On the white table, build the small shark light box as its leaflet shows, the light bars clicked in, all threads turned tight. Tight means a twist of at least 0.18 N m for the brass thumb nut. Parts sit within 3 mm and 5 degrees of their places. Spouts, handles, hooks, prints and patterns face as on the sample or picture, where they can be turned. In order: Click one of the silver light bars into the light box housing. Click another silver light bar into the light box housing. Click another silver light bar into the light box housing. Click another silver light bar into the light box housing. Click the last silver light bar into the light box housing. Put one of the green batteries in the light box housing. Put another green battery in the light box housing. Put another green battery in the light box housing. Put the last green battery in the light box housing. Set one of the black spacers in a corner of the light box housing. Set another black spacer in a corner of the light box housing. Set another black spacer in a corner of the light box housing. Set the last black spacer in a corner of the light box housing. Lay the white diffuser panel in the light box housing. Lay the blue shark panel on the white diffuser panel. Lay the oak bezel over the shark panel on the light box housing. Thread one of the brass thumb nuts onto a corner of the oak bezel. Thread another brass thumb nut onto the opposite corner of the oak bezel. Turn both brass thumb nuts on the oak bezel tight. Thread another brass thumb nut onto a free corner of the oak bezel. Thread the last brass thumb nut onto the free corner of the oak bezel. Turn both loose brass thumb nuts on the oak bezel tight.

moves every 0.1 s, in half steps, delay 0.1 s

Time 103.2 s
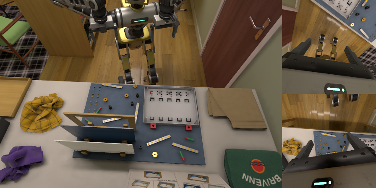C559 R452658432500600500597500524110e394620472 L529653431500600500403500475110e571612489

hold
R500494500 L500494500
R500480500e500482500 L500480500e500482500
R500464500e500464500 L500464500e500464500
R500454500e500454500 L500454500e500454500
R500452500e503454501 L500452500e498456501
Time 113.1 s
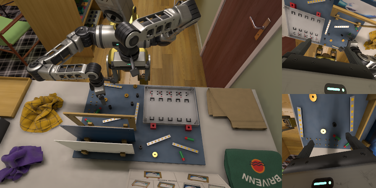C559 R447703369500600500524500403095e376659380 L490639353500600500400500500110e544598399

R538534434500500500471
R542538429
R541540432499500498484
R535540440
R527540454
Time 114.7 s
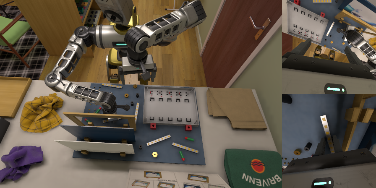C559 R461726345500600500523501403025e394670372 L499644352500600500401500484110e552599400

R500510500500500500475 L593550485500454500500e573534506
L593550485500454500500e572542504
R500496500 L593548485500454500500e569544506
R501474502 L593550485502454499500e564548507
R507450508498496501500 L593548485501454497500e559548510
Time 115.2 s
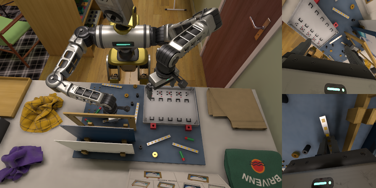C559 R461729345500600501523501403015e394671372 L524657348499600500417499444110e571608402

R527444526500480500500 L593548485499454498500e555552512
R549450548500462500500 L593548485500454500500e552552514
R566470561500448500500 L593550485500454500500e546546515
R573488566500442500500 L593548485499454498500e543550514
R580500562502440499500 L591548486499454498500e538550513
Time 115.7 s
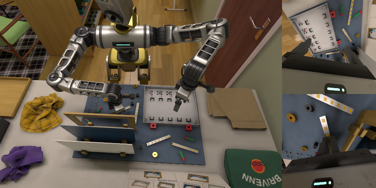C559 R472717356500600500551500414015e403666368 L552672343500600500452500412110e588625406

R588500553502438499500 L593550485500454500500e532550511
R596500534500436500500 L593548485500456500500e526544513
R600500516500438500500 L589546485500458500500
R602500501500440500500 L572538488499464498500
R601504490500440500500 L551526491499474498500e511524503
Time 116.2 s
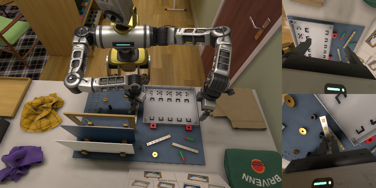C559 R494717365499600500587501451015e423665366 L574684339499600500488500401110e594634408

R590512487499444498500 L526514497500486500500e507518500
R575522486499454498500
R548534491499472498500
R522540494
R507528496
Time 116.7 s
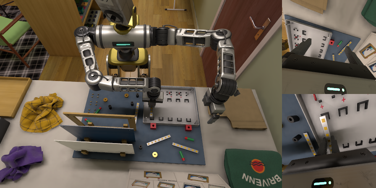C559 R516722363499600500600501494015e445667371 L581687338500600500501500400110e595637409

hold
hold
hold
R497504499
R497508502
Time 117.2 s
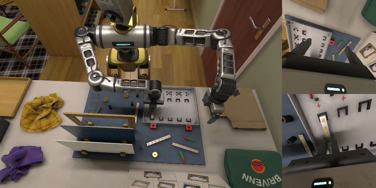C559 R517725362500600500600500494015e445667371 L581687338500600500500500400110e595637409

R497512502
R498514501
R497516499
R497520499
R496526500501502502500
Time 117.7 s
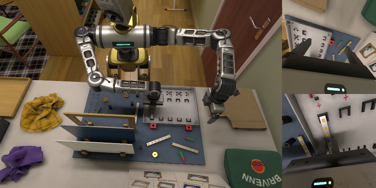C559 R516728363500600500600500494015e445669371 L581687338500600500500500400110e595637409

R494536501
hold
hold
R496520500
R497506499501500502510
R497502499
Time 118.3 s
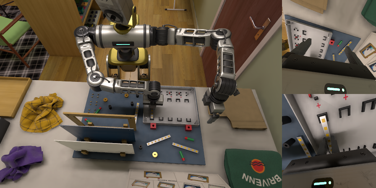C559 R516728363500600499600500493015e445669371 L581687339500600500500500400110e595637409

hold
R501498502
hold
hold
hold
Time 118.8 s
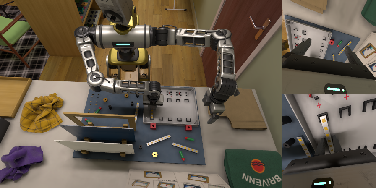C559 R516728363500600500600500493025e445669371 L581687338500600500500500400110e595637409

R500470500 L489516481500506500488
R497440499 L475532461500510500469
R483418498500502500500 L462546443500516500500
R463412501502508499500 L456554433500518500481
R437428502502518499500 L453560428499520498500
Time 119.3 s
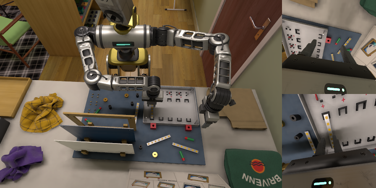C559 R512712363500600500600500491025e440661369 L574696327500600501490501401060e589638397

R411454503500530500500 L452560426499520498481
R395474503500534500500 L452560426498520501500
R391484503501534502500 L455560427498520501484
R391486503501534502500 L460560435499518498500
R391486503503534501500 L467558447499516498500
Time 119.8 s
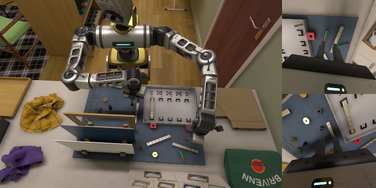C559 R486704364500600499593500463025e414658366 L562712308501600501472501404025e571647379

R388486503503534501500 L478552466498510501500
R388488503501532502500 L490544483
R392488501501532502500 L498526492
R391486496500534500500
R391486492500534500500 L500500500
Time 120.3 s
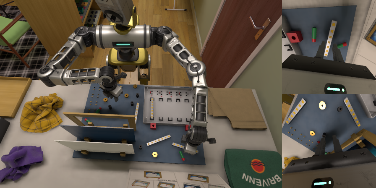C559 R460701364501600500579500439025e391658372 L558722303500600500468500405025e565654374

R391486487501534502500
R393486483501534502500
R393486479501532502500
R394484474501532502500
R397484470500532500500
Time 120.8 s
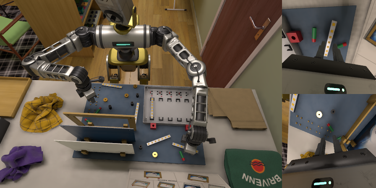C559 R430697360500600500556500417025e368657388 L558721304500600500468500405025e565654374

R398486467500532500500
R397486463501534502500
R398486460501534502500
R398484460500532500500
R399484462498532501500
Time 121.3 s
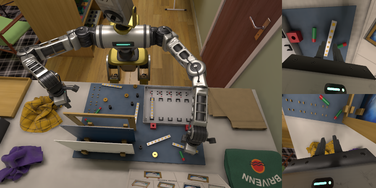C559 R403693351501600501528501404025e357657401 L558722304500600500468500405025e565654374

R401486461498532501500
R400486459501532502500
R403486461501532502500
R422488469498526501500
R445492477498518501500
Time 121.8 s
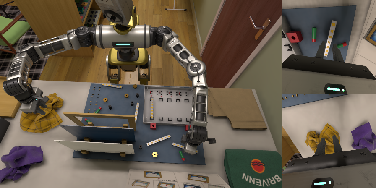C559 R376689340501600501499501400025e354656405 L558722304500600500468500405025e565654374

R471496487
hold
R500500500
hold
L500504500
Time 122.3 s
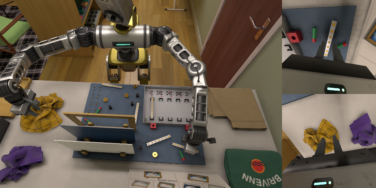C559 R371688338501600500494500400025e355656405 L558721304500600500468500405025e565654374

L502516499
L502528499
L502532499
L500528500
L500518500
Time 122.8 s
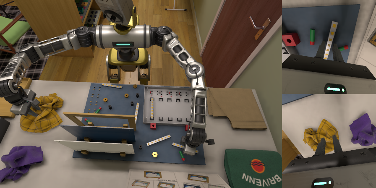C559 R371688338500600500494500400025e355656405 L559728304500600500468500405025e564657374

L500508500500500500475
hold
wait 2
L500498500
L498476501
L494452506500498500500
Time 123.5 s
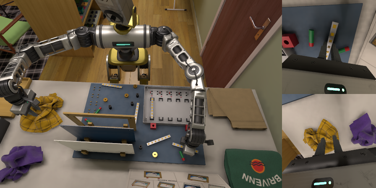C559 R371688338500600500494500400025e355656405 L559729303500600500468500405014e564658374

L479442519500478500500e523452516
L462448538500456500500e533442525
L463468563500442500500
L473488581500434500500
L493500583501426502500
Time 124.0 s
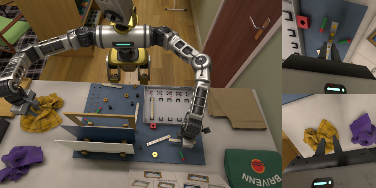C559 R370688338501600500494500400025e355655405 L552717311501600499495499400014e572646379

L509502576501422502500e558494552
L524500574501418502500
L535500577500418500500
L541500583502418499500e562516575
L546500587502418499500e560522583
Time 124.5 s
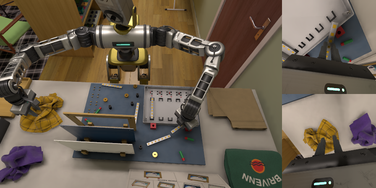C559 R371688338501600500494500400025e355656405 L557717335500600499567499426014e591644399

Re497494499 L549502587501418502500e554524589
L547504584501422502500e549532592
L540512572502432499500e535534577
L529522555502448499500
L517532534502470499500
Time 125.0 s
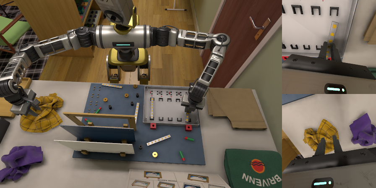C559 R371688338501600500494500400025e355655405 L568718355500600500598500481014e602650417

L510538517
L505526504
L501510502
hold
L500500500
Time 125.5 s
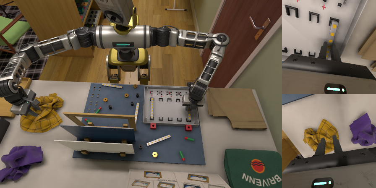C559 R371688338500600500494500400025e355655405 L570725359500600500600500494014e603653421

hold
L499508498
L498514501
L499520503
L499522503
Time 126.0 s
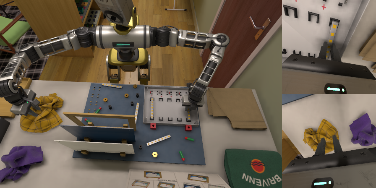C559 R371688338500600500494500400025e355655405 L570727360500600500600500494014e603654421

L500528504503498501500
L502536508
L503536510
L503536510
hold
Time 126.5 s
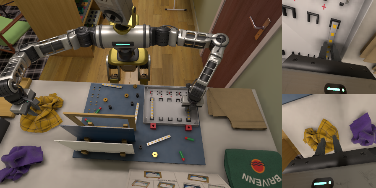C559 R370688339501600500494500400025e355655405 L570728360500600500600500494014e603654421

hold
L500520504503500501500
L500506500501500502510
L500504500
hold
L500498500
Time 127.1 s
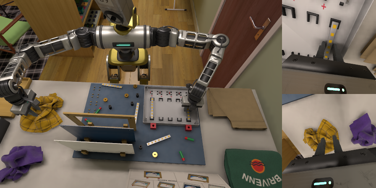C559 R371688338500600500494500400025e355655405 L570729360500600500600500495024e603655421

hold
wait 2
L499474498
L493448492500502500500
L473440474500518500500
L451448452500536500500
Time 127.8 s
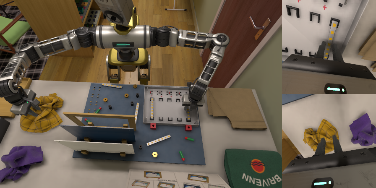C559 R371688338500600500494500400025e355655405 L570723359500600500600500494024e603654421

L435466436502548499500
L429486430500552500500
L425500428500554500500
L425502428500554500500
L425502428500554500500
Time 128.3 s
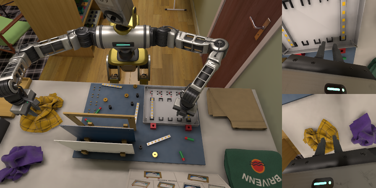C559 R371688338500600500494500400025e355655405 L553715343500600500589500454024e593647401

L427500427498552501500
L427500427498552501500
L427502427498554501500
L431508434498554501500
L441516442500550500500
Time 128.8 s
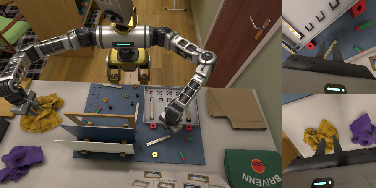C559 R371688338500600500494500400025e355655405 L533715323500600501555501417024e574647381

L462526459499530498500
L480532477497510499500
L495522491498502501500
L499508498
hold
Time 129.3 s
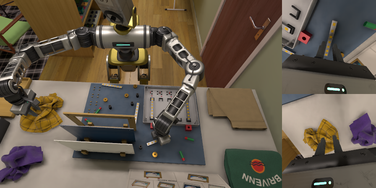C559 R371688338500600500494500400025e355655405 L524722314500600501534500406024e562652373

hold
L502516499
L504530500
L503534501
L501528502
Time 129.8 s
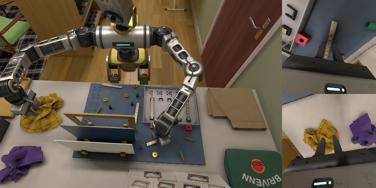C559 R371688338500600500494500400025e355655405 L524725314500600500534500406024e562654373

L500518500
L500510500500500500476
hold
hold
hold
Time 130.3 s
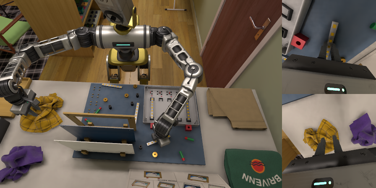C559 R371688338500600500494500400025e355655405 L524729314500600500534500406014e562656373

L500496500
L502472503
L509448511498494501500
L526442536500474500500
L542452561500454500500
L555472579500442500500e580468558
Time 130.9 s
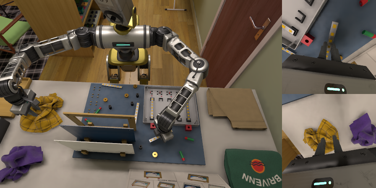C559 R371688338501600500494500400025e355655405 L529718321500600499550499414014e571649378

L563490588500436500500
L565500592503434501500
L563502593503434501500
L562500591502434499500
L562502591502434499500
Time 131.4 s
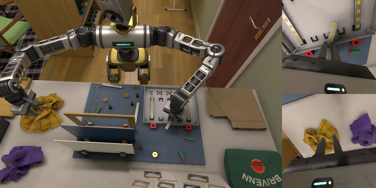C559 R371688338501600500494500400025e355655405 L544717343500600499588500452014e589647394

L559512581500438500500
L549522569500444500500
L531534545502466499500
L515540521502488499500
L507528508
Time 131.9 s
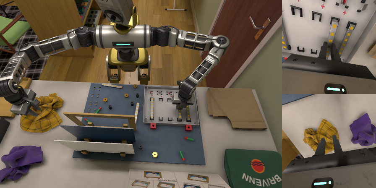C559 R371688338501600500494500400025e355655405 L557723360500600500600500495014e601653415

L502512503
hold
hold
L498506497
L498514497501500502500
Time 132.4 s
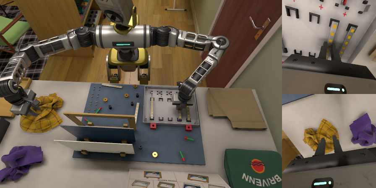C559 R371688338500600500494500400025e355655405 L557725361500600500600500495014e601653415

L500518500
L501520502e497498495
L502526503502500499500
L501532506504500500500
L502534508
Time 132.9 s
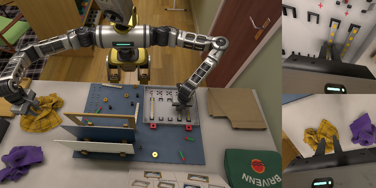C559 R370688339501600500494500400025e355655405 L557728360500600500600500495014e601653414

hold
hold
hold
L502518503503500501500
L500506500501500502510
L499502498
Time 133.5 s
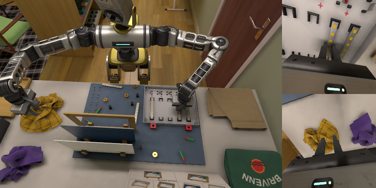C559 R370688339501600500494500400025e355655405 L557728360500600500600500495014e601653414

hold
L500498500500502500500
hold
hold
hold
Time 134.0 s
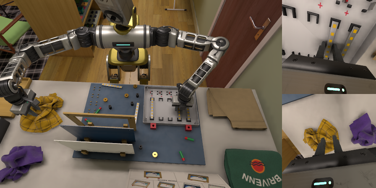C559 R371688338500600500494500400025e355655405 L557728360500600500600500494024e601653414

L498472501
L492444507
L474438531
L452450553500502500500
L424472544
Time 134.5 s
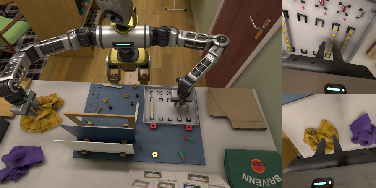C559 R371688338500600500494500400025e355655405 L553718365499600500600501494024e601652416

L402492522500504500500e472470435
L391500499e452466405
L392500482500504500500e435468397
L393502472500504500500e425474398
L394500465500504500500e418480407
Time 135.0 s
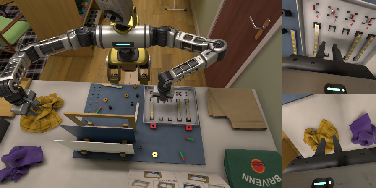C559 R371688338500600500494500400025e355655405 L527715367500600500600500490024e592645400

L395500462501504502500e412486417
L396502461501504502500
L402506462498504501500
L414512467498504501500
L440524477
